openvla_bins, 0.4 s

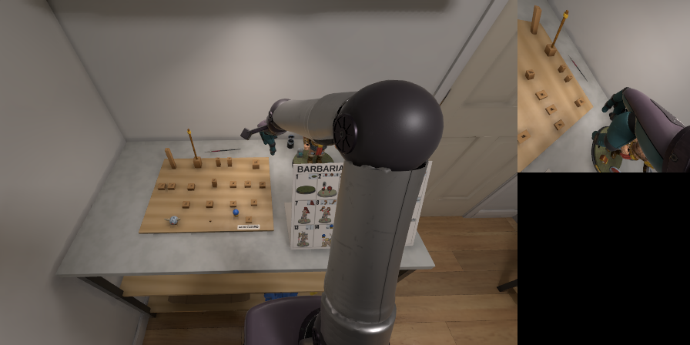R 35 -91 803, 14 61 78, -39 -69 61, 27, tips 15 18 124, 15 76 125, 7 44 74, -10 40 66, -22 39 60. Base. Camera 760, 0 -66 -75

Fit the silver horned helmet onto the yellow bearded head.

62 170 124 125 136 146 73 128 128 128 128 128 128 128 128 128 128 128 128 128 128 128 128 128 128
